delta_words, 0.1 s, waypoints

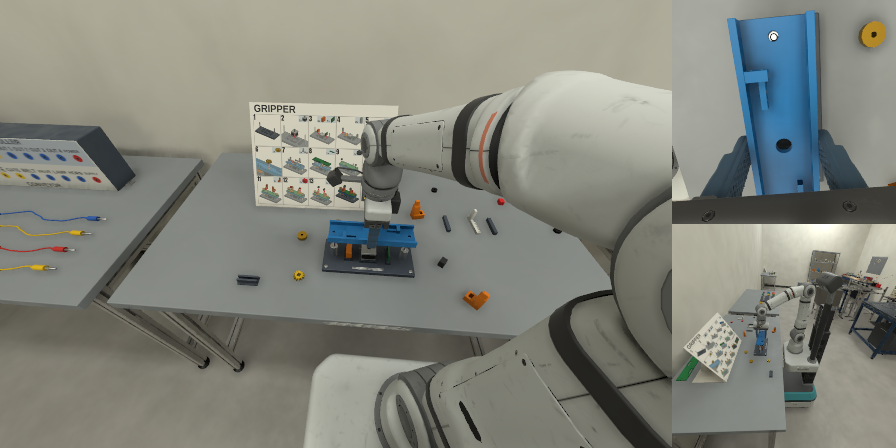R 82 418 366, 0 100 0, 8 0 100, 56. Base. Camera 524, 0 73 68, 100 0 0

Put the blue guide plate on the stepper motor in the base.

R down 2 close 12 B500500500
